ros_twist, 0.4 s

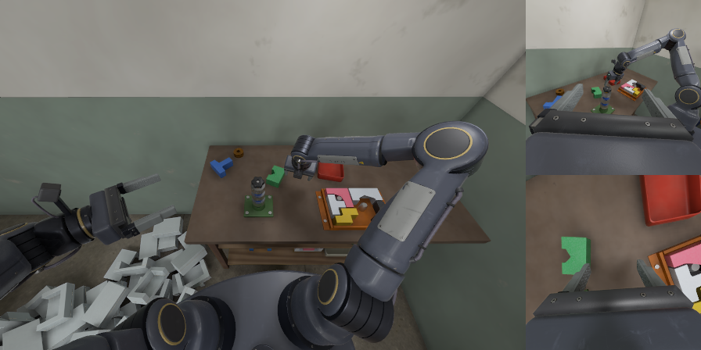R 510 -239 98, 30 -14 -94, -46 -89 -2, 85. L 317 175 348, 45 -88 -13, -88 -46 10, 110. Camera 47 -13 701, 63 -10 -77, -17 -99 0

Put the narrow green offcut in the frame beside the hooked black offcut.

right_twist: {linear: {x: 0.178, y: 0.105, z: -0.018}, angular: {x: -0.03, y: 0.01, z: -0.25}}
right_gripper: {position: 0.085}
left_twist: {linear: {x: 0.001, y: 0.001, z: 0.000}, angular: {x: 0.00, y: 0.00, z: 0.00}}
left_gripper: {position: 0.110}
